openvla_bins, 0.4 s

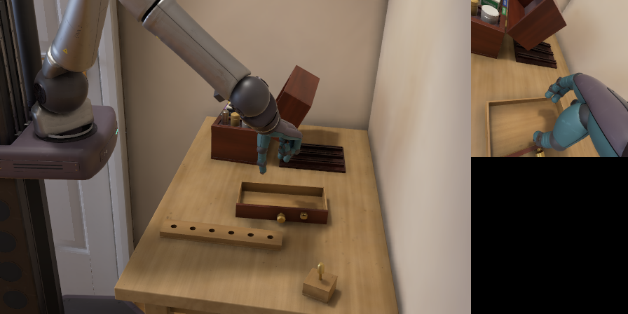R 87 10 1183, -3 84 54, 67 -38 63, 59, tips 15 10 124, 23 84 125, 7 84 126, -10 40 66, -22 39 59. Base. Camera 667, 3 -89 -45

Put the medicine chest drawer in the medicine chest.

133 157 116 132 80 96 157 128 128 128 128 128 128 128 128 128 128 128 128 128 128 128 128 128 128
